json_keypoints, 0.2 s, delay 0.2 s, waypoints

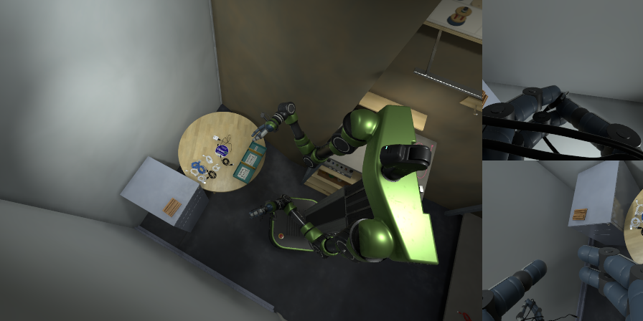R 494 -298 796, 70 46 -55, -1 -76 -65, 30, tips 0 -24 145, 12 23 146, -12 23 146. L 465 98 592, 88 47 1, -3 5 100, 0, tips 0 2 144, 12 -10 148, -12 0 145. Base. Camera 523 303 1984, 3 -36 -93, -99 -10 1
{"right": {"points": [411.0, -353.6, 861.7, 494.8, -279.0, 812.1, 494.1, -316.9, 779.3], "thumb": [0.0, -24.0, 145.1], "index": [11.5, 23.3, 146.3], "middle": [-11.5, 23.2, 146.2]}, "left": {"points": [359.6, 41.5, 591.0, 464.9, 98.8, 601.8, 465.5, 97.9, 581.8], "thumb": [0.0, 2.4, 144.4], "index": [11.5, -10.4, 148.0], "middle": [-11.5, -0.4, 145.5]}, "base": [0.0, 0.0, 0.000]}

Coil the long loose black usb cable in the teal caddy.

{"right": {"points": [410.2, -351.8, 862.2, 494.8, -278.4, 812.3, 493.7, -316.5, 779.6], "thumb": [0.0, -24.4, 145.4], "index": [11.5, 23.4, 146.3], "middle": [-11.5, 23.3, 146.1]}, "left": {"points": [386.8, 14.5, 555.8, 455.1, 109.9, 583.2, 445.0, 119.2, 568.7], "thumb": [0.0, -2.6, 142.4], "index": [11.5, -1.4, 144.0], "middle": [-11.5, 2.6, 144.5]}, "base": [-0.5, 0.3, 0.001]}
